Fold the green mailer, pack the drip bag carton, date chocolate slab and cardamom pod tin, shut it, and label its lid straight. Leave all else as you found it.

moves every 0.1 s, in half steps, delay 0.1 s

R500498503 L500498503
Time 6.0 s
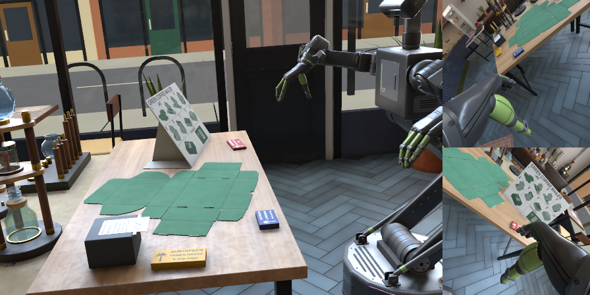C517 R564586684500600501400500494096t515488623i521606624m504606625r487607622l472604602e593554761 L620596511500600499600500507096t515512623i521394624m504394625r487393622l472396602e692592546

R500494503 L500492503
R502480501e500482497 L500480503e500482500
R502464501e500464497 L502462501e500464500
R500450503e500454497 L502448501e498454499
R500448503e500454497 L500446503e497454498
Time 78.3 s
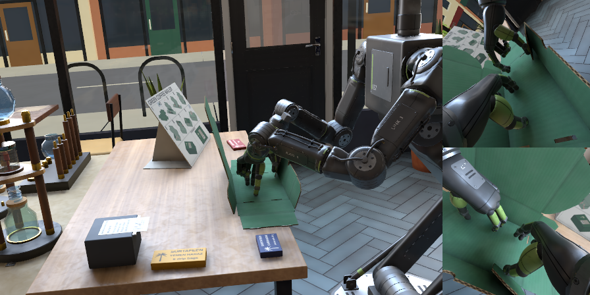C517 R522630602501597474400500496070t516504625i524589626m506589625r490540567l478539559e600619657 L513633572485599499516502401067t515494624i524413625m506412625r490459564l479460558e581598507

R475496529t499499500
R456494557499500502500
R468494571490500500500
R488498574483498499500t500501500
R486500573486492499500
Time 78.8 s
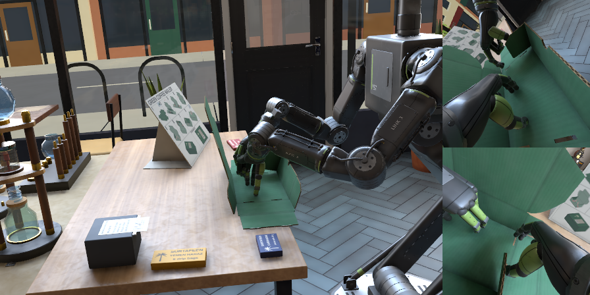C517 R516629616502595468400500496071t515503625i524589626m506589625r490540567l478539559e600617665 L513633572485599499516501401067t515494624i524413625m506412625r490459564l479460558e581598507

R472500569493486499500
R463498567497482500500
R461498566497482500500
R463498567497482500500
R461498563497482500500
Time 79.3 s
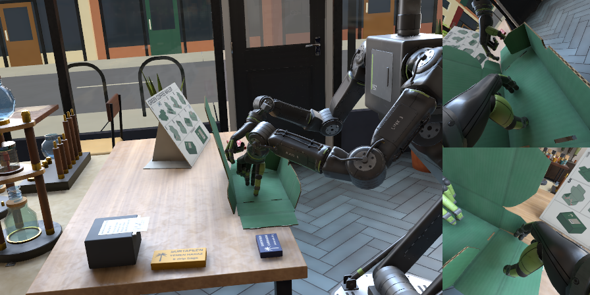C517 R507629635508593464402500480070t515504624i524589626m506589625r490540567l478539559e595610677 L513633572485599499516502401067t515495624i523413625m506412625r490459564l479460558e581598507

R453500542497478500500
R443500514500474500500
R446500494502476501500
R458498485502482501500
R479498488500490500500
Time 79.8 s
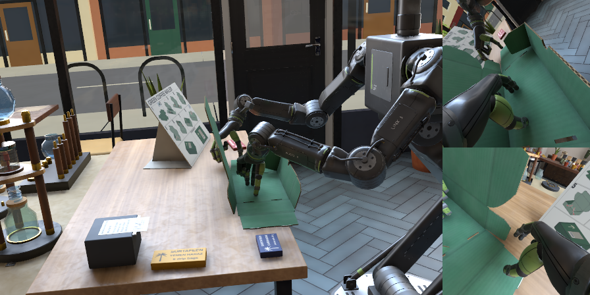C517 R495629640514593465408500462070t515504624i524589626m506589625r490540567l478539559e583602677 L513633572485599499516502401067t515495624i524413625m506412625r490459564l479460558e581598507

hold
hold
R501498498
R499498494
R498500476502496501500
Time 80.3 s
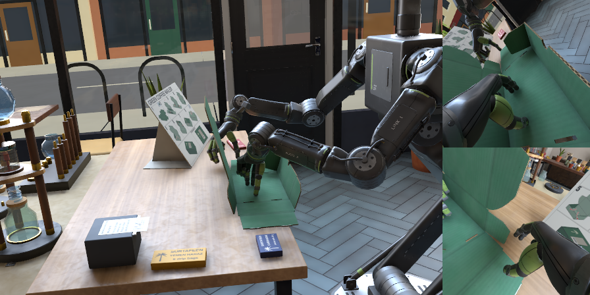C517 R493629638515593465409500459070t515504624i524589626m506589625r490540567l478539559e580600675 L513633572485599499516502401067t515495624i524413625m506412625r490459564l479460558e581598507

R501498456502492501500
R510498447500492500500
R520498452
R528498474500498500500
R535496497
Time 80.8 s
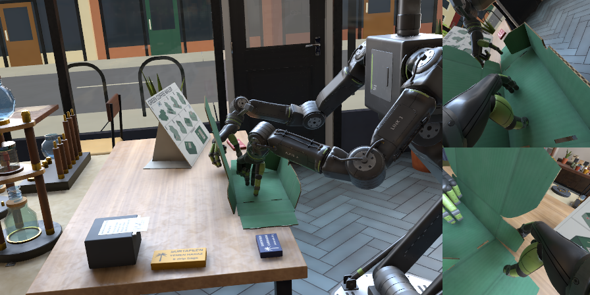C517 R497629628517593467411500454070t515504624i524589626m506589625r490540567l478539559e581603672 L513633572485599499516502401067t515495624i524413625m506412625r490459564l479460558e581598507

R535496510
R537494508500498500500
R535492504499488502500
R532494502496478505500
R533496493494474508500
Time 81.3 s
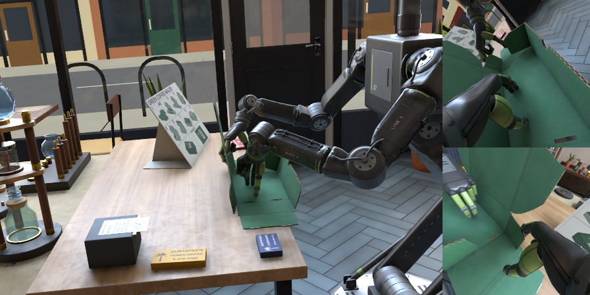C517 R506628630518593467415497447071t515504624i524591626m506589625r490540567l478539559e587605676 L513633572485599499516502401067t515495624i524413625m506412625r490459564l479460558e581598507

R539496479494474511500
R534496466496478515500i501497500
R522496459502480520500
R512496451514484528500
R502498448520488536500
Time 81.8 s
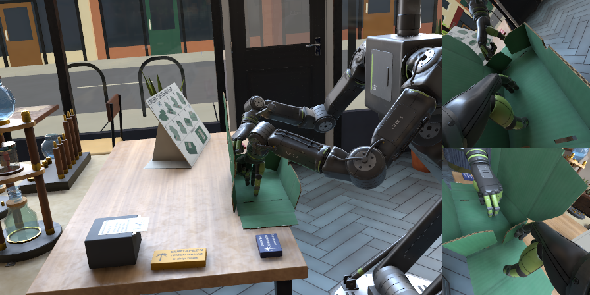C517 R512628622508596472429486432069t515504624i523587626m506589625r490540567l478539559e591608676 L513633572485599499516502401067t515495624i524413625m506412625r490459564l479460558e581598507

R492500451522490537500
R483500457519490535500i500501500
R483500464520494533500i500502500m501503500
R486502472521498529500
R492502484515500517500m501503501
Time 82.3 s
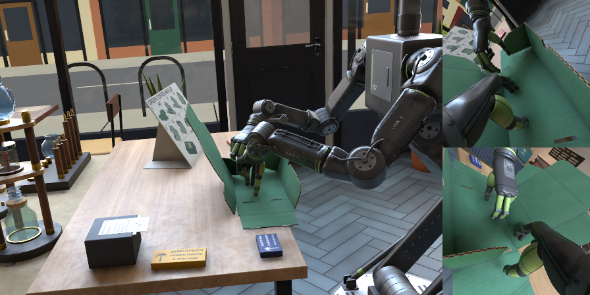C517 R508628612478597490439479424070t515504624i524589626m506588625r490540567l478539559e592610672 L513633572485599499516502401067t515495624i523413625m506412625r490459564l479460558e581598507

Rm500503501
hold
Rm500502500
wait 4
Rm499502499
R502498504498500496500
R512492524486504479500
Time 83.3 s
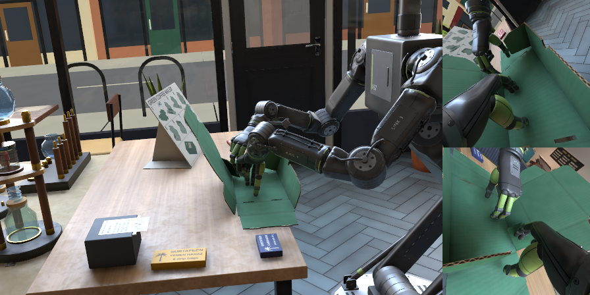C517 R507628611476597493440479423071t515504624i524589626m506590625r490540567l478539559e592610672 L513633572485599499516502401067t515495624i523413625m506412625r490459564l479460558e581598507

R519488550475508460500m499500500e500490520
R509494570471508452500
R497498576473506456500m500499500
R499492570486504479500m501499500
R509488557499502502500
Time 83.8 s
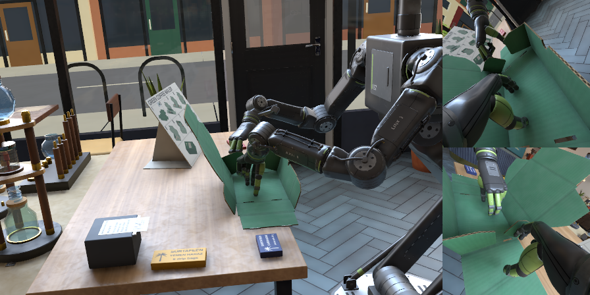C517 R510627626508596472429486431071t515504624i524589626m506590625r490540567l478539559e591606678 L513633572485599499516502401067t515495624i524413625m506412625r490459564l479460558e581598507

R515486549506502512500
R513486545506502512500
R508492526504500508500
R502496507
R501498498
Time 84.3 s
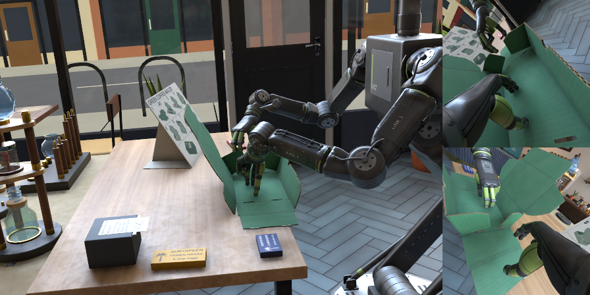C517 R513624637500597475430482431071t515504624i524589626m506590625r490540567l478539559e596606685 L513633572485599499516502401067t515495624i523413625m506412625r490459564l479460558e581598507

hold
R501496496502498501500 L505510494
R511474476504478505500 L513484487
R520450455504458511500 L521454476498496499500
R526436444506450515500 L529440456489480504500t500501500i500499500m500499500r500500502l500500501
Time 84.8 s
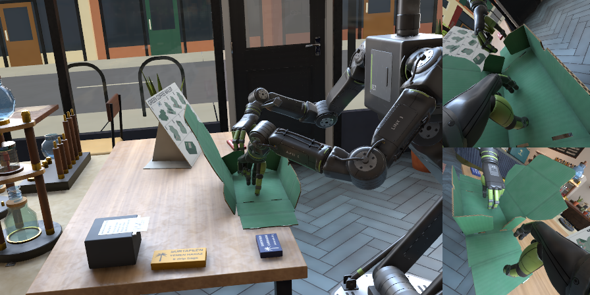C517 R514619633500597477442481421071t515504624i524589626m506590625r490540567l478539559e593604685 L515629570486599498517501402068t515495624i523412625m506412625r490459564l479460558e582597504

R530436442506448515500 L537450440479464507500
R530436442506448515500 L540460432475456509500
R523442442505452514500 L538460431475454509500l500501501
R498470428505474506500 L538460431473452509500
R473500414507500501500 L538462431477452507500
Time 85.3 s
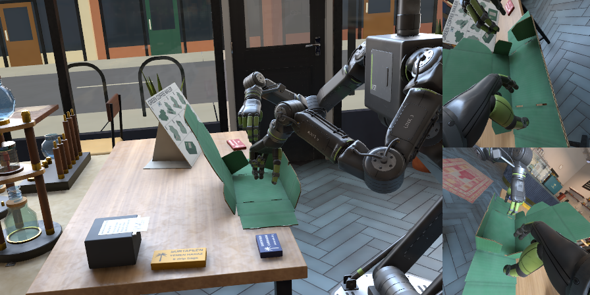C517 R519605617496598482481482404071t515504624i524589626m506590625r490540567l478539559e580598679 L525617551484594471554483418069t515495624i523411625m506411625r490459566l478461560e588594492

R462512405507512498500 L548468438503450502500
R464516409507512501500 L561474444534448499500
R482540428509500507500 L570478445547448498500e602516443
R501564450515486514500 L570486453547446498500e608516452
R510578465518478516500 L539528485531440499500
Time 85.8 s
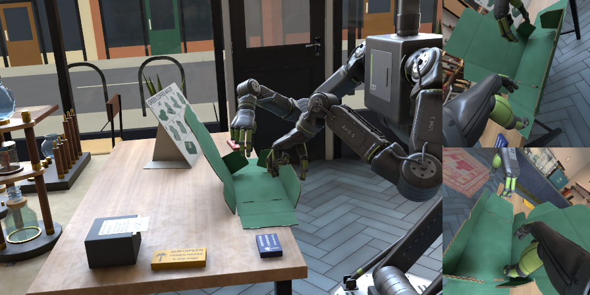C517 R512613597494599490479489403071t515504624i524589626m506590625r490540567l478539559e573597666 L539611537494599487584498446069t515495624i523411625m506411625r490459566l478461560e603595481

R510578470518478516500 L507570518515434497500
R505568484510488510500 L491592534509432495500
R501556496503496502500 L491588534506436495500
R502542501 L497554523504460498500
R503530502 L500518510500486500500
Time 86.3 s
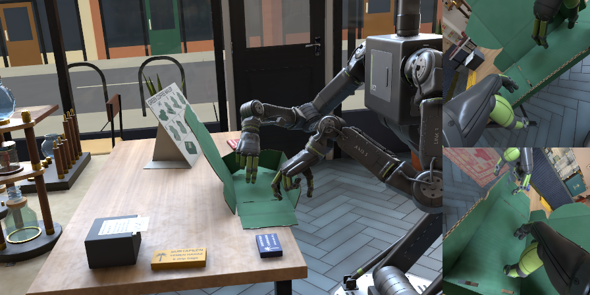C517 R513632592486599500492498400071t515504624i524589626m506590625r490540567l478539559e575602661 L541630542500600500600500503069t515495624i523411625m506411625r490459566l478461560e616611493

R504518501
R502512501
L500500503500500500500
Rt501502500
Rt501503500i499500500 L497498500
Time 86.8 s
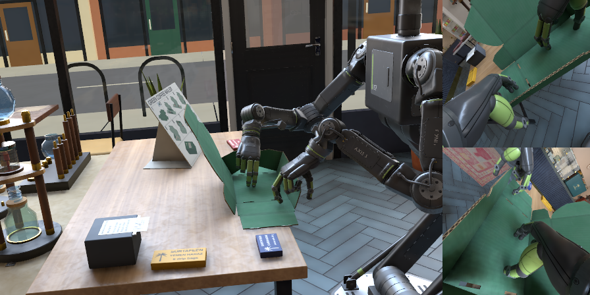C517 R513633592486599500492498400072t515503624i524589625m506590625r490540567l478539559e575602661 L541630542500600500600500504069t515495624i523411625m506411625r490459566l478461560e616611493

L478496496
L457494490
L449492488
Rt501504501 L447490490
L441490505510500500500
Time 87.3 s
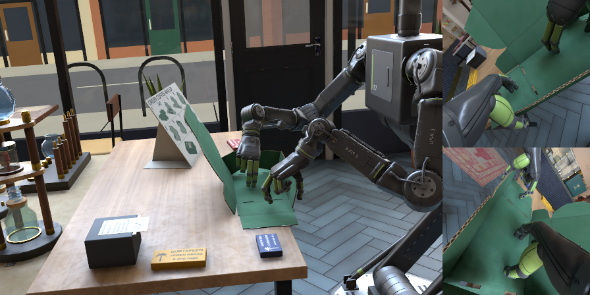C517 R513633592486599499492498400072t515503624i524589625m506590625r490540567l478539559e575602661 L531629540500600500600500504070t515496624i523411625m506411625r490459566l478461560e609610495

L434490523519500502500
Rt501505501 L444492540522500502500
L461494553523500503500
L482496557524500501500t503498500
Ri500498500m500498500r500500499 L498498554522498502500
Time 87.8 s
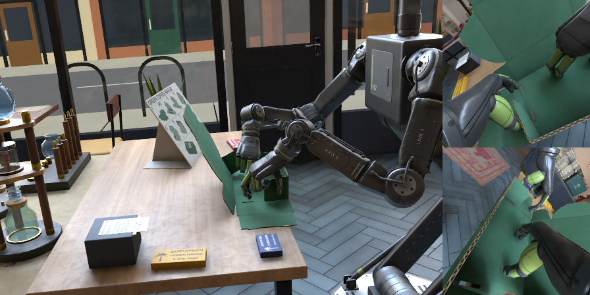C517 R513633592486599500492499400072t515503625i523589625m506590625r490540567l478539559e575602661 L519628549499598518600500504071t513497624i523411625m506411625r490459566l478461560e602610501

Rt501509500i500495500m500496500r500500497l501500499 L514502551514498501500t504497500
Rt501514500i500493500m500493500l501500497 L524506547
Rt501516500i500493500m500494500r500500497 L527508536
Rt501513500i500495500m500497500r500500497 L524506524
Rt500509500i500498500m500501500r500500497l501500498 L516504512t502502500
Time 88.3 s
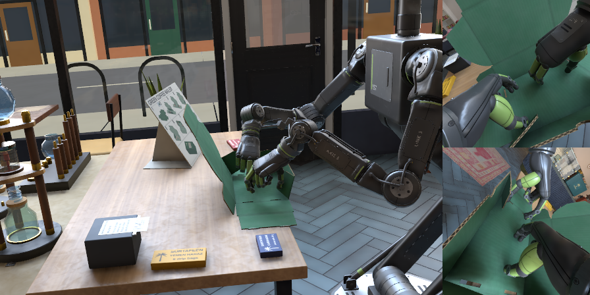C517 R513633592486599500492499400064t515506625i523585625m506583625r490540563l479539556e575602661 L524629562499597526600500505067t516493624i523411625m506411625r490459566l478461560e604614508

Rt500506500i500501500m500503500r500500497l500500498
Rt500504500m500504500r500500497l500500498 Lt501503501
Rt500503500i500502500r500501498l500501499 L498498493t500503501
Rt500502500m500502500r500502500l500501500 L477492467
Ri501503500r500501502l500501501 L461486439t499502500
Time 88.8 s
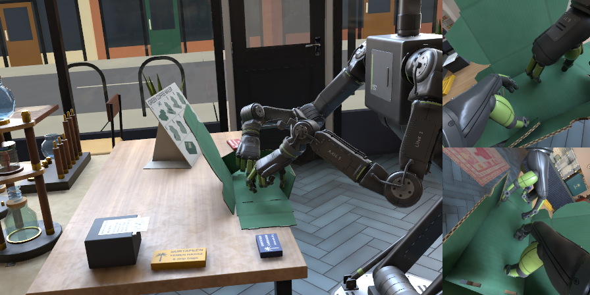C517 R513633592486599500492499400066t515505624i523585625m506587625r490541560l479540554e575602661 L522629559499597526600500505070t517496625i523411625m506411625r490459566l478461560e604614507

Rt501501500m500501500l500500502 L474490426510500500500
Rr500499502l500499502 L495498425517502501500t498500499
Rm500501500r500500502l500499502 L489504426514508501500
Ri500504500 L470506428507514501500
Rr500500502l501500501 L457508429503518500500t500499500
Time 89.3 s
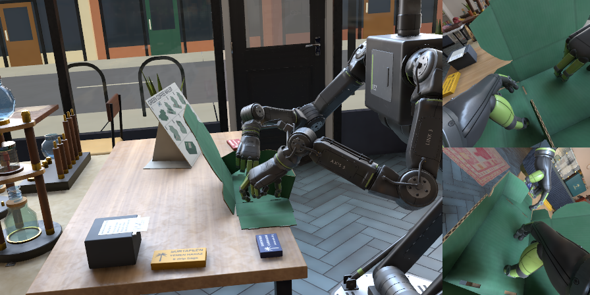C517 R513633592486599500492499400068t515504624i523585625m507588625r490541563l478539557e575602661 L516629540500594535600500499070t515496624i523411625m506411625r490459566l478461560e606609495

Rt500502500l501500501 L455506427503518500500
L457506429503518500500
Rl500500501 L457506434503518500500
L450506456502522501500
L445502480499524502500
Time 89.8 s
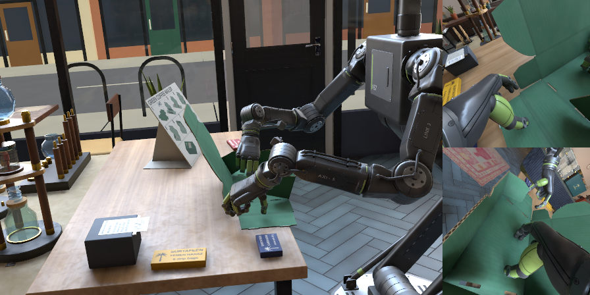C517 R513633592486599500492499400069t515504624i523586625m507588625r491541564l479539558e575602661 L504631523508593537598500480069t515495624i523411625m506411625r490459566l478461560e597600491

L449500501499522502500
L458498508499518502500
L475498509499512502500
hold
hold
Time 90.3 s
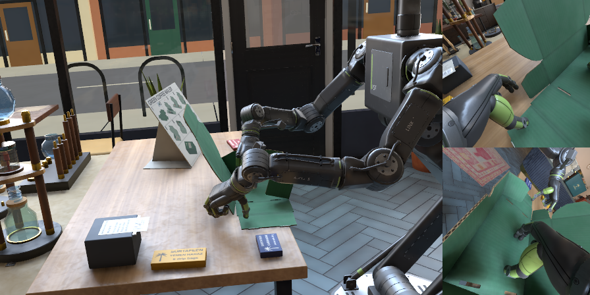C517 R513633592486599500492498400069t515504624i523586625m507588625r490541564l479539558e575602661 L495631523512593535594500466069t515495624i523411625m506411625r490459566l478461560e585595496

hold
hold
hold
L500498523500502500500
L499496544500506500500
L506496555500508500500
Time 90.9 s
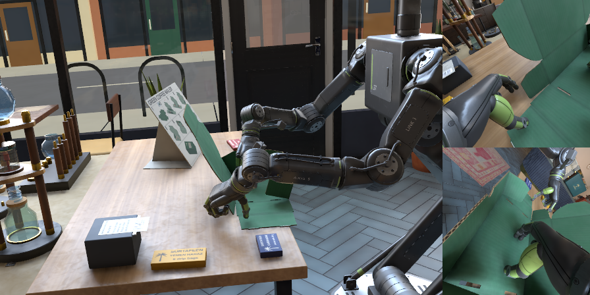C517 R513633592486599500492498400069t515504624i523586625m507588625r490541564l479539558e576602661 L495631526513593535594500465069t515495624i523411625m506411625r490459566l478461560e584595497

L516496551500506500500
L528498529
L536498505
L541492493
R503510502 L541486493501502498500
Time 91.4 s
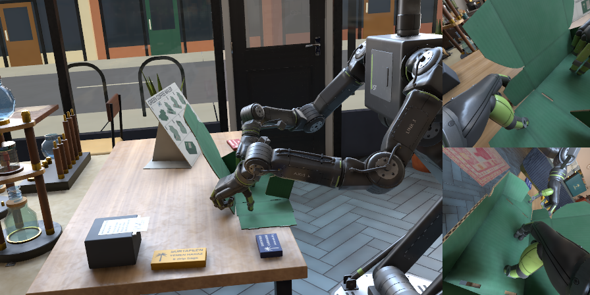C517 R513633592486599500492498400069t515504624i523587625m507588625r490541564l479539558e575602661 L500631534514593534593500462069t515495624i523411625m506411625r490459566l478461560e588598497

L538484497502512501500
L534486501504524505500i500500501
L534486511505526509500i501501501
L534488524506524512500
L530490536502522514500
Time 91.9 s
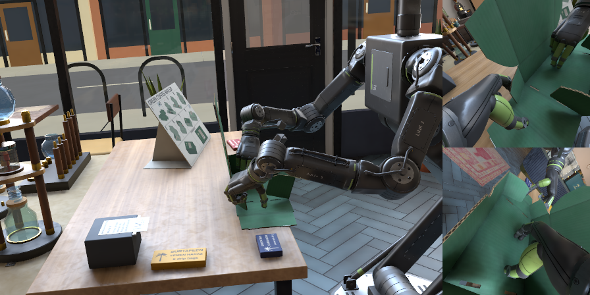C517 R513633592486599500492498400069t515504624i523587625m507588625r490541564l479539558e576602661 L510627534514593534586506449070t515495624i523410626m506411625r490459566l478461560e595601492

L521492544495520519500i501502500
L512496550486518527500
L504502551479514534500
L493506548476510534500i502499499
L486506545479510534500i501499499m501498500
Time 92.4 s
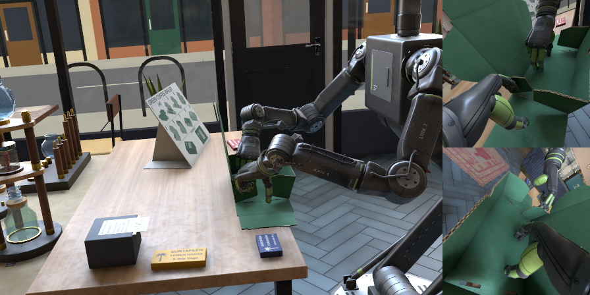C517 R513633592486599500492498400069t514504624i523587625m507588625r490541564l479539558e576602661 L513627545496598522573517434068t515495624i524412626m505413625r490459566l478461560e599604494

L483506535477506530500i500499500
L486504525476502527500i499499500m501497500
L493500515485500516500
hold
Lm500498500
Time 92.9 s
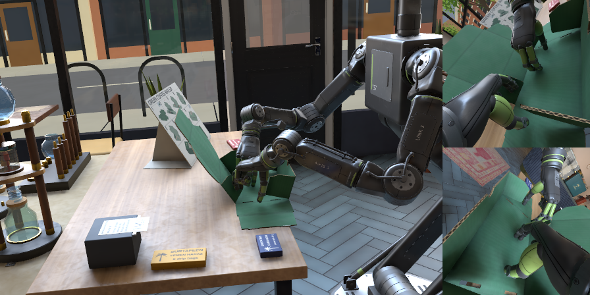C517 R513633592486599500492498400069t514504624i523587625m507588625r490541564l479539558e575602661 L509628552476597505567520428069t515495624i524411625m506411625r490459566l478461560e598606497

L504498495502500497500
L512494474515496481500
L522488449528492461500
L514490430533492454500
L500494422531492460500
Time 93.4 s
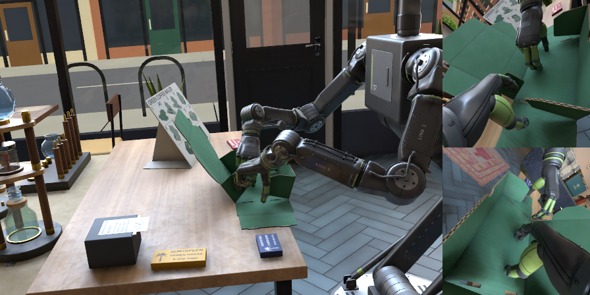C517 R513633592486599500492499400069t514504624i523587625m507588625r490541564l479539558e575602661 L513627545494598518573517434070t515495624i524411625m506410625r490459566l478461560e598603492

L503490431m500501500
L513486444502498501500
L518486451494498511500
L517486455491498511500
L511490473494500508500
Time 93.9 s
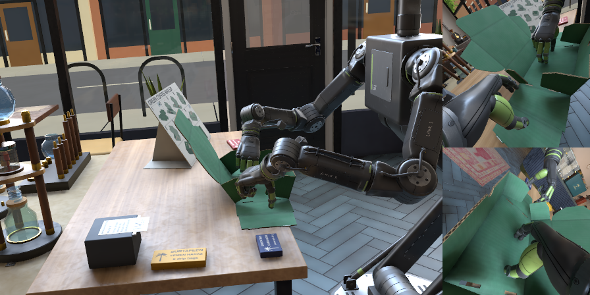C517 R513633592486599500492498400069t514504624i523587625m507588625r490541564l479539558e576602661 L515624528500597526576517438070t515495624i524411625m506410625r490459566l478461560e603600485

L505498491
hold
hold
L537490488504500488500
L572484475508498476500
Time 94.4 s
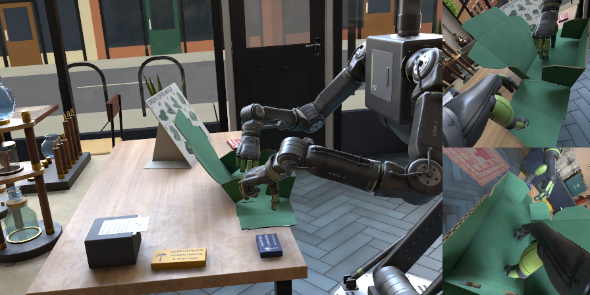C517 R513633592486599500492498400069t514504624i523587625m507588625r490541564l479539558e575602661 L517624526499597525576517437070t515495624i524411625m506410625r490459566l478461560e606599483

L589482467510498470500
L589482467512500469500
L587482469509500469500
L583488468510498475500
L561512464516496505500
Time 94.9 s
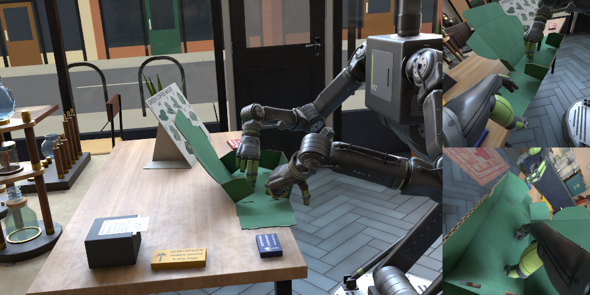C517 R513633592486599500492498400069t514504624i523587625m507588625r490541564l479539558e576602661 L541619517523591533579502439070t515495624i524411625m506410625r490459566l478461560e620593472

L536540460523494538500e605534515
L524554456525492552500e603556547
L521558453524490557500
L520558455523490558500
L520560455522490557500
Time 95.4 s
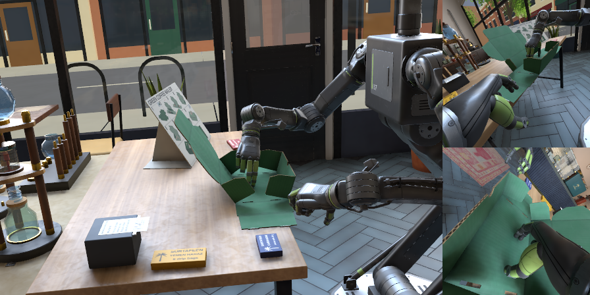C517 R513633592486599500492498400069t514504624i523587625m507588625r490541564l479539558e576602661 L548630506486584552574544449070t515495624i524411625m506410625r490459566l478461560e644607485

L520562455522492557500
L517564462521494554500
L501558493516502545500
L484554523509512535500
L475552539505518529500
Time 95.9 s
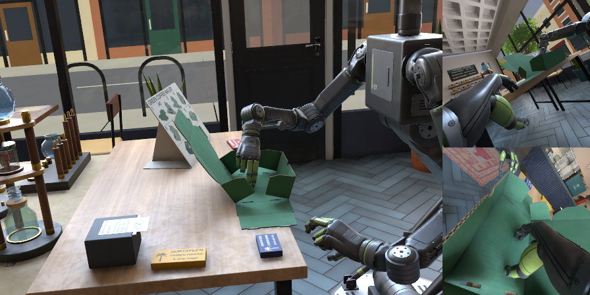C517 R513633592486599500492498400069t514504624i523587625m507588625r490541564l479539558e576602661 L551646499449557565545582463070t515495624i524411625m506410625r490459566l478461560e636616499

L478548538505518526500
L487528523502512517500
L495508509
hold
hold
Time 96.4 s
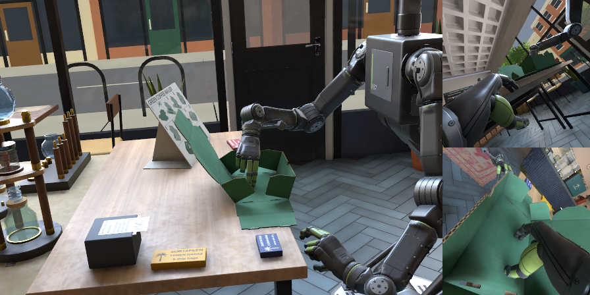C517 R513633592486599500492498400069t514504624i523587625m507588625r490541564l479539558e576602661 L547654505448546572527589463070t515495624i524411625m506410625r490459566l478461560e623616500

L491498518498500499500
L479498537
L476498547498500499500
L477492543
L485456526
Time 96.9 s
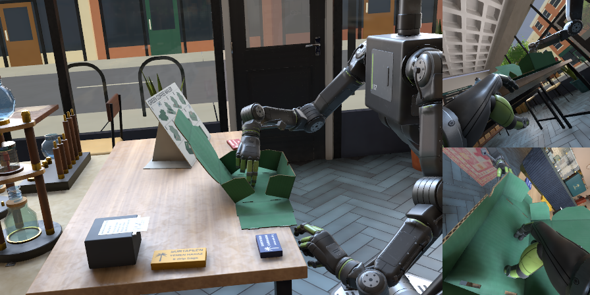C517 R513633592486599500492498400069t514504624i523587625m507588625r490541564l479539558e576602661 L543654512448548571528588462070t515495624i524411625m506410625r490459566l478461560e624618504

L493416509498502499500
L489400504494508495500e532496479
L481404505489514491500
L477420510488518493500
L478436516489518494500
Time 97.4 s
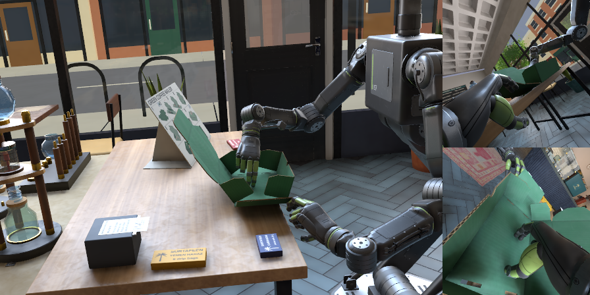C517 R513633592486599500492499400069t514504624i523588625m507588625r490541564l479539558e576602661 L539633515456554571529584454069t515495624i524411625m507411625r490459566l478461560e628617499

L480444520491518495500
L479442524489520494500m499499500
L472432539483530492500
L466426554478540493500
L464434566476542494500
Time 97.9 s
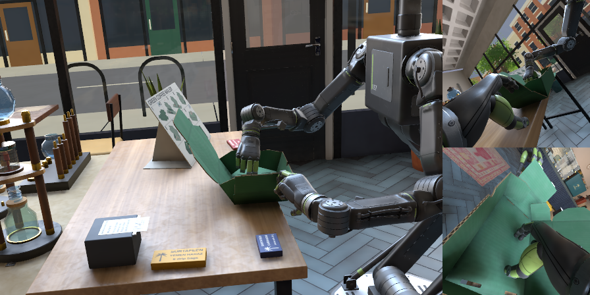C517 R513633592486599500492499400069t514504624i523588625m507588625r490541564l479539558e576602661 L533617523476565572521576438069t515495624i524411625m506411625r490459566l478461560e612609492

L468448571476538494500
L472464572478530496500i500499500m501498500
L478476564481520498500m501499500
L489488537489510501500
L499496514i500498500
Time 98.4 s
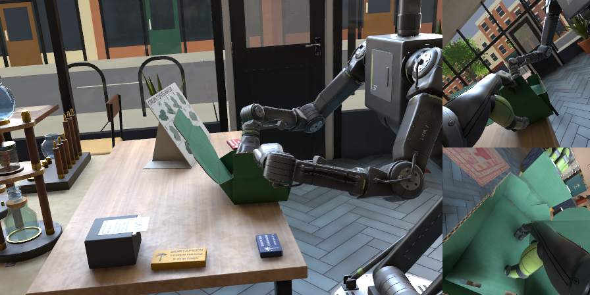C517 R513633592486599500492499400069t514504624i523589625m507588625r490541564l479539558e576602661 L526607539499579561504561421069t515495624i524412625m506410625r490459566l478461560e594602495

Lm500501500
hold
L499498504500500500500
L490502523496502499500
L480506542493504499500
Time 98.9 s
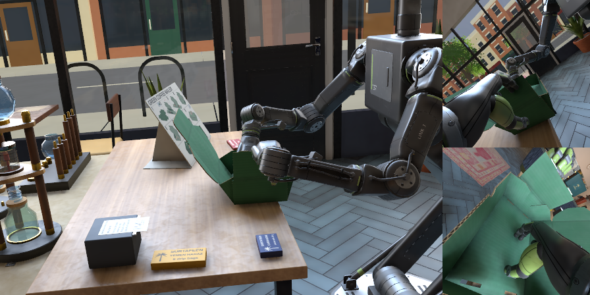C517 R513633592486599500492499400069t514504624i523588625m507588625r490541564l479539558e576602661 L525607540499580561503561421069t515495624i524411625m507411625r490459566l478461560e593602496

L479512547490502500500
L484518543486500502500
L486524537484500501500
L490528533486500499500i500499501
L494520518
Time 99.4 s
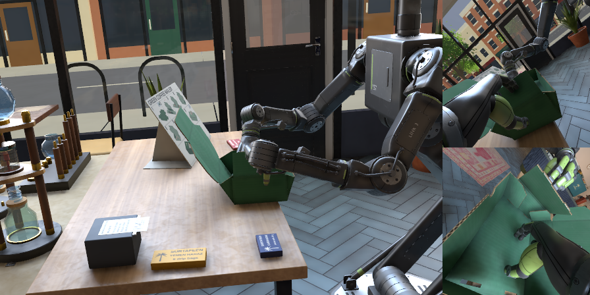C517 R513633592486599500492499400069t514504624i523589625m507588625r490541564l479539558e576602661 L520612551500586552501552414070t515495624i524410625m507411625r490459566l478461560e588601501

Li500501500m499500501
hold
L502502501
L502502501497500500500
hold
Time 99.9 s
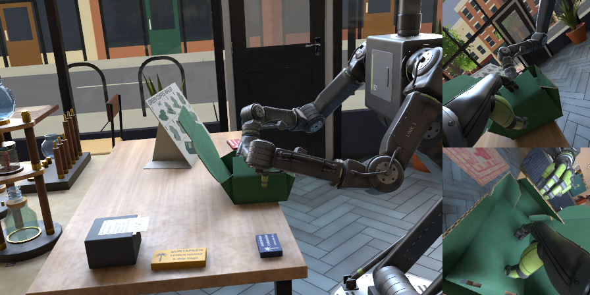C517 R513633592486599500492499400069t514504624i523589625m507588625r490541564l479539558e575602661 L520614552500587550502550413070t515495624i524410625m507410625r490459566l478461560e588601501

hold
L502506494
L500508487m499502500
L501508483
L502506484
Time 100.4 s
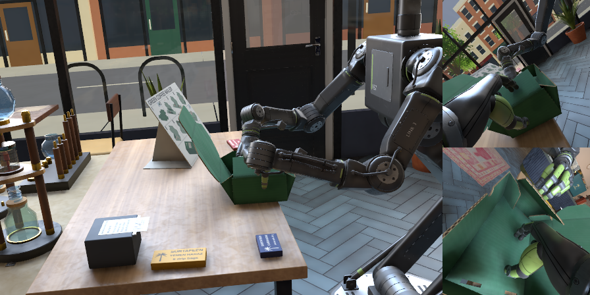C517 R513633592486599500492499400069t514504624i523589625m507588625r490541564l479539558e575602661 L520615550500587550501550413071t515495624i524410625m506409625r490459566l478461560e588601501

L503506490m500504500
L502504494
hold
hold
L502496514
